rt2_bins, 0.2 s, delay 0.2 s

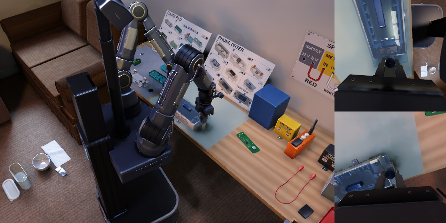R 392 -103 858, 0 0 -100, -8 -100 0, 26. L 343 134 858, 0 0 -100, -100 7 0, 25. Base. Camera -296 -961 2010, 34 62 -71, 88 -48 0

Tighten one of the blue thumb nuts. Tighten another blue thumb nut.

0 128 128 128 128 128 45 255 128 128 129 127 128 45 254 128 128 128
